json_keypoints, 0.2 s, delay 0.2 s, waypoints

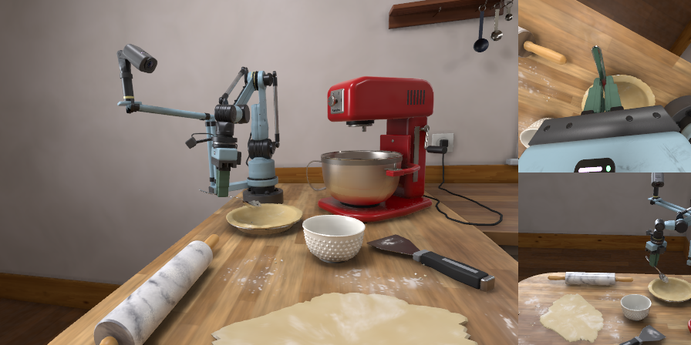R 207 -258 123, -3 -11 -99, -98 18 1, 9. Camera 921 -559 299, -85 50 -16, 52 85 -5
{"arm": {"points": [211.0, -244.8, 241.9, 221.7, -260.9, 122.6, 193.2, -255.5, 122.8]}}

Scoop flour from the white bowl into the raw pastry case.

{"arm": {"points": [218.2, -214.1, 250.1, 219.9, -249.9, 135.1, 200.2, -246.2, 135.4]}}
